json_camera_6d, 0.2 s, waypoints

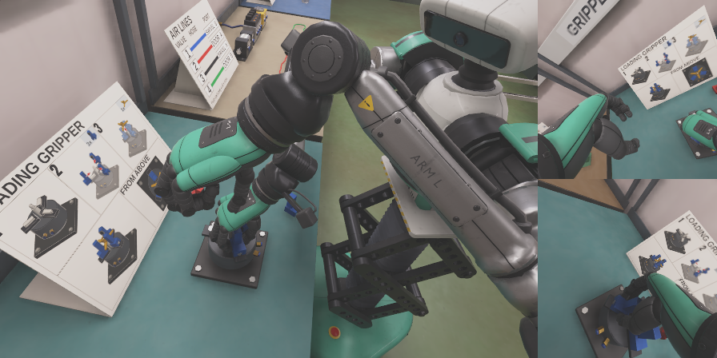R -68 132 626, -11 68 73, -93 19 -32, 24, tips 16 26 125, 24 65 125, 6 65 125, -10 43 56, -22 41 51. L -73 30 374, -10 72 69, 99 7 7, 41, tips 15 -19 124, 24 -75 125, 7 -75 126, -10 -40 66, -21 -39 60. Base. Camera 634, 10 -71 -70
{"right": {"position": [-0.068, 0.132, 0.626], "rotation": [0.352, 0.712, -0.608, -0.929, 0.187, -0.319], "gripper": 0.024, "thumb": [0.016, 0.026, 0.125], "index": [0.024, 0.065, 0.125], "middle": [0.006, 0.065, 0.125], "ring": [-0.010, 0.043, 0.056], "little": [-0.022, 0.041, 0.051]}, "left": {"position": [-0.073, 0.030, 0.374], "rotation": [-0.004, -0.693, 0.721, 0.995, 0.071, 0.074], "gripper": 0.041, "thumb": [0.015, -0.019, 0.124], "index": [0.024, -0.075, 0.125], "middle": [0.007, -0.075, 0.126], "ring": [-0.010, -0.040, 0.066], "little": [-0.021, -0.039, 0.060]}, "base": [0.000, 0.000, 0.000]}

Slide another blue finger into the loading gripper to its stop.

{"right": {"position": [-0.065, 0.111, 0.605], "rotation": [0.346, 0.705, -0.619, -0.932, 0.178, -0.317], "gripper": 0.038, "thumb": [0.015, 0.019, 0.125], "index": [0.024, 0.074, 0.125], "middle": [0.006, 0.074, 0.125], "ring": [-0.010, 0.043, 0.059], "little": [-0.021, 0.040, 0.054]}, "left": {"position": [-0.070, 0.028, 0.384], "rotation": [-0.022, -0.695, 0.719, 0.995, 0.057, 0.086], "gripper": 0.041, "thumb": [0.015, -0.019, 0.124], "index": [0.024, -0.075, 0.125], "middle": [0.007, -0.076, 0.126], "ring": [-0.010, -0.040, 0.066], "little": [-0.022, -0.040, 0.058]}, "base": [0.000, 0.000, 0.001]}
